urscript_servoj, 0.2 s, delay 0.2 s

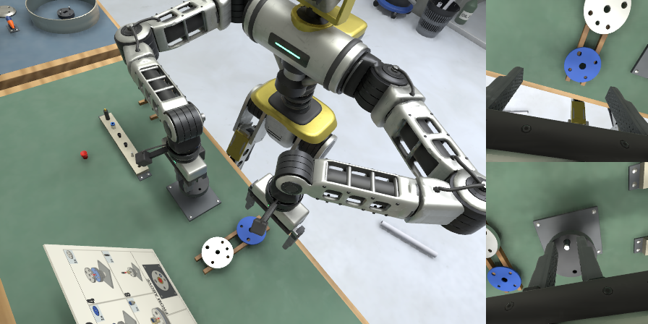R joints 81 13 -82 88 -100 96 -95, 439 2 97, 0 0 -100, -18 -98 0, 26. L joints 98 57 -98 118 -87 87 -125, 387 220 123, 0 0 -100, -10 -100 0, 110. Torso joints 430. Base. Camera 699 308 756, -50 -31 -81, -67 73 14
servoj([1.4077, 0.2222, -1.4261, 1.5399, -1.7387, 1.6725, -1.6604]) # right
rq_move(194) # right
servoj([1.7058, 0.9960, -1.7048, 2.0579, -1.5142, 1.5145, -2.1832]) # left
rq_move(0) # left
set_torso([0.430])
set_base([0.000, 0.000, 0.0000])

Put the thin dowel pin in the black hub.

servoj([1.4333, 0.3324, -1.3955, 1.6166, -1.7007, 1.7042, -1.6945]) # right
servoj([1.7062, 0.9945, -1.7048, 2.0580, -1.5141, 1.5150, -2.1816]) # left
